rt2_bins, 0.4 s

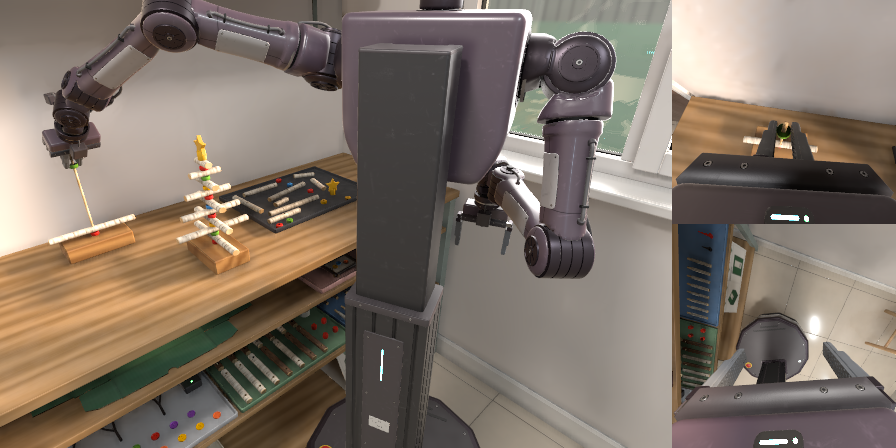R 306 -106 23, 0 0 -100, 0 -100 0, 110. L -115 874 257, 21 63 -74, 95 -31 0, 19. Base. Camera -751 -184 611, 80 39 -47, 43 -90 -1

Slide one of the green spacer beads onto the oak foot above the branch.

0 128 128 128 128 128 128 0 128 128 62 128 128 128 255 128 128 128
